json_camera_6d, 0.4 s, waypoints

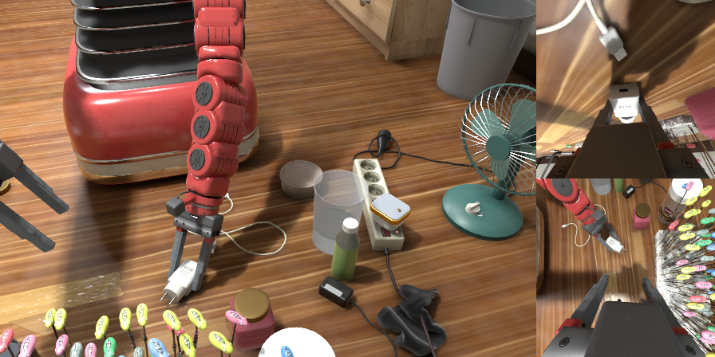R -312 65 640, 43 65 63, 7 67 -74, 62. L -159 190 844, -25 96 16, 89 29 -34, 43. Camera 713, 0 -76 -65
{"right": {"position": [-0.312, 0.065, 0.640], "rotation": [0.902, -0.360, -0.240, 0.069, 0.668, -0.741], "gripper": 0.062}, "left": {"position": [-0.159, 0.190, 0.844], "rotation": [0.370, -0.055, 0.927, 0.894, 0.291, -0.339], "gripper": 0.043}}

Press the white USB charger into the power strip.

{"right": {"position": [-0.312, 0.065, 0.640], "rotation": [0.902, -0.358, -0.242, 0.066, 0.668, -0.741], "gripper": 0.062}, "left": {"position": [-0.143, 0.158, 0.831], "rotation": [0.370, -0.055, 0.927, 0.894, 0.292, -0.340], "gripper": 0.033}}
